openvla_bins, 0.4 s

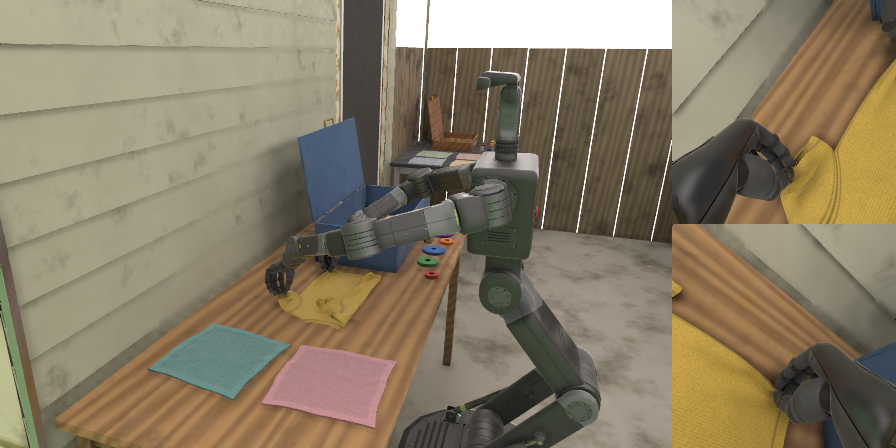R -25 167 1939, -4 94 33, -91 -17 37, 0, tips 16 43 123, 21 57 125, 4 56 124, -12 52 122, -28 54 109. L -172 221 1726, -4 94 34, 66 28 -70, 0, tips 15 -43 122, 21 -56 125, 4 -55 124, -12 -53 122, -28 -54 110. Base. Camera 1572, 1 -95 -31

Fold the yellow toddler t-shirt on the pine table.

134 122 124 132 129 138 1 128 128 128 128 128 128 128 128 128 128 128 128 128 128 128 146 112 116 135 117 132 0 128 128 128 128 128 128 128 128 128 128 128 128 128 128 128 128 128 128
